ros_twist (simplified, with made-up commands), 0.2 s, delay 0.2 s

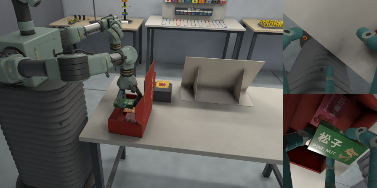R 504 -14 904, 0 0 -100, -100 -8 1, 60, tips 0 -38 146, 32 20 146, -33 20 146. L 358 263 922, 0 0 -100, 98 -17 0, 101, tips 0 58 147, 50 -29 147, -51 -29 146. Base. Camera 761 -867 1469, -19 84 -50, 98 22 1

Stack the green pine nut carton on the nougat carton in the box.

right_twist: {linear: {x: 0.032, y: 0.132, z: -0.080}, angular: {x: 0.00, y: -0.01, z: -0.17}}
right_gripper: {position: 0.045}
right_thumb: {thumb_x: 0.000, thumb_y: 0.000, thumb_z: 0.000}
right_index: {index_x: 0.000, index_y: 0.000, index_z: 0.000}
right_middle: {middle_x: 0.000, middle_y: 0.000, middle_z: 0.000}
left_twist: {linear: {x: 0.000, y: 0.000, z: 0.000}, angular: {x: 0.00, y: 0.00, z: 0.00}}
left_gripper: {position: 0.101}
left_thumb: {thumb_x: 0.000, thumb_y: 0.000, thumb_z: 0.000}
left_index: {index_x: 0.000, index_y: 0.000, index_z: 0.000}
left_middle: {middle_x: 0.000, middle_y: 0.000, middle_z: 0.000}
cmd_vel: {linear: {x: 0.000, y: 0.000}, angular: {z: 0.00}}
